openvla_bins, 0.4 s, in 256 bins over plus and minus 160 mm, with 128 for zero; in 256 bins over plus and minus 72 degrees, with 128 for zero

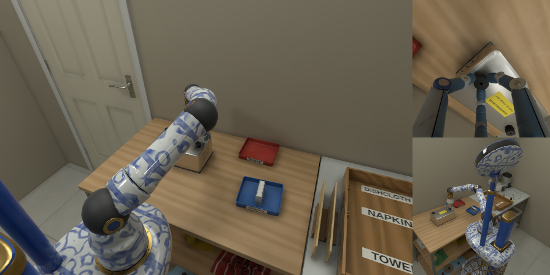R -38 25 1140, 5 80 60, -99 -2 11, 24, tips 0 -20 146, 18 10 146, -17 9 146. Base. Camera 828, -5 -80 -60

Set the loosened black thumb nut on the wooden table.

133 106 106 129 139 136 15 128 128 128 128 128 128 128 128 128 128 128 128
